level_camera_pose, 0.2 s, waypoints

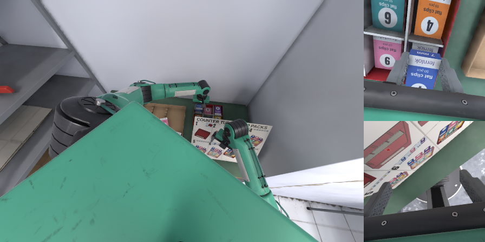R 220 647 228, 0 100 0, 77 0 -64, 110. L 132 741 565, 1 100 0, -99 1 14, 48. Base. Camera 1657, 0 85 52, 100 0 0
R555662307500600500577500436110 L533685391501600500401501514048 B500500500

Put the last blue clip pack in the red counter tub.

L533690391501600500401501514039
